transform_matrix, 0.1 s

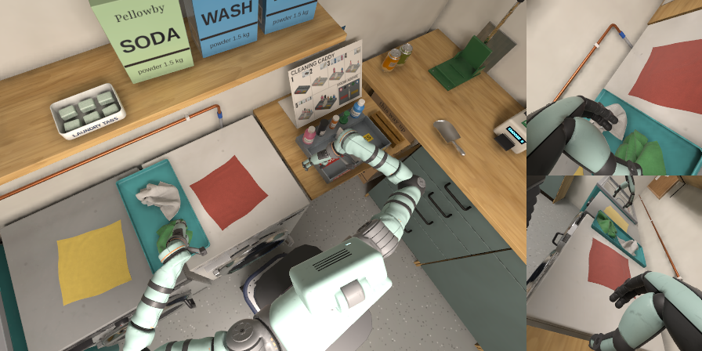R 370 -328 193, 0 0 -100, 50 86 0, 48, tips 12 9 104, 17 69 105, 4 70 106. L 445 230 191, 0 1 -100, -94 35 0, 58, tips 13 -4 105, 17 -75 105, 3 -74 105. Base. Camera 144 163 1234, 28 -27 -92, -60 -80 4
right matrix: -0.865 0.502 0.002 0.370 0.502 0.865 0.002 -0.328 0.000 0.003 -1.000 0.193; gripper: 0.048; thumb: 0.012 0.009 0.104; index: 0.017 0.069 0.105; middle: 0.004 0.070 0.106
left matrix: -0.348 -0.937 -0.002 0.445 -0.937 0.348 0.006 0.230 -0.005 0.004 -1.000 0.191; gripper: 0.058; thumb: 0.013 -0.004 0.105; index: 0.017 -0.075 0.105; middle: 0.003 -0.074 0.105
base: 0.000 0.000 0.000

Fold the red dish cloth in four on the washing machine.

right matrix: -0.849 0.529 0.002 0.376 0.529 0.849 0.003 -0.323 0.000 0.003 -1.000 0.190; thumb: 0.012 0.008 0.105; index: 0.017 0.070 0.105
left matrix: -0.336 -0.942 -0.002 0.448 -0.942 0.336 0.007 0.224 -0.005 0.004 -1.000 0.188; gripper: 0.057; thumb: 0.013 -0.006 0.105; index: 0.017 -0.073 0.105; middle: 0.003 -0.073 0.105
